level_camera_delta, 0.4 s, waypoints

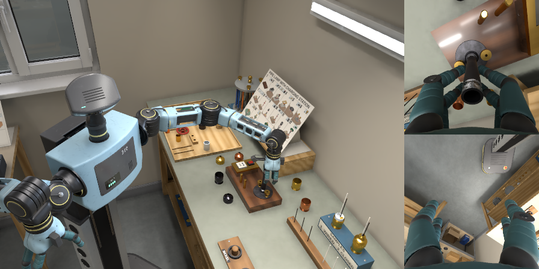R -363 751 494, 0 100 0, 51 0 86, 112, tips 19 -66 131, 19 66 131, -19 66 131, -19 -66 131. L 301 1054 1094, 0 100 0, 8 0 100, 18, tips 19 17 131, 19 -17 131, -19 -17 131, -19 17 131. Base. Camera 1175, 0 59 80, 100 0 0

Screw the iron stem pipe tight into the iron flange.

R500500500500500500500 L499499493500541500492t500494498i500508497m500508498r500492498 B500500500
